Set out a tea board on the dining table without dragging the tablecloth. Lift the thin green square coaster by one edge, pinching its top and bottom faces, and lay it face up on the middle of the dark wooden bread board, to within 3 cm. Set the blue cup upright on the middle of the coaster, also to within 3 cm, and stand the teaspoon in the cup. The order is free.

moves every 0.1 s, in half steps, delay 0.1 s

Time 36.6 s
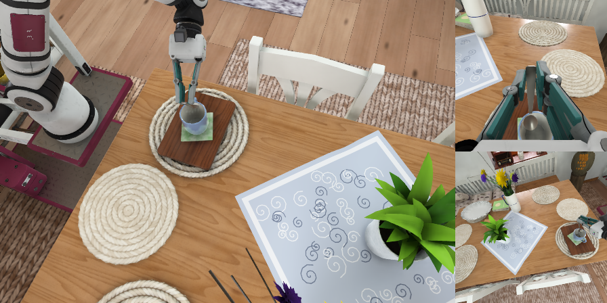C566 R458651357492542410400500509014e405571376

hold
hold
hold
R498518500
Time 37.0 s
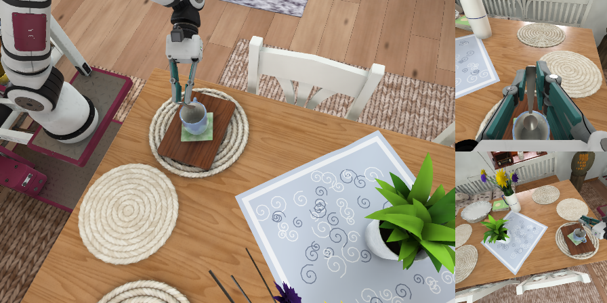C566 R456652358491540409400500509014e405572377

R498534500
R498550498
R498560500
R498564500
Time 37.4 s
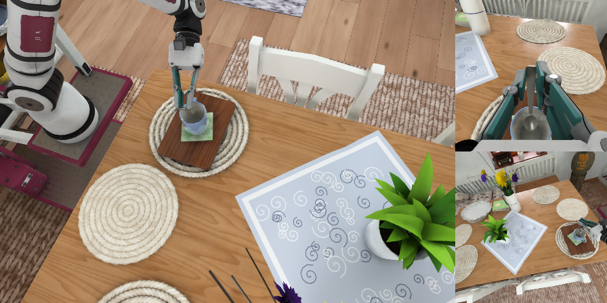C566 R456661358491540409400500510014e409574377

R498560500
R498550498502500500500
R498538500
R498524500
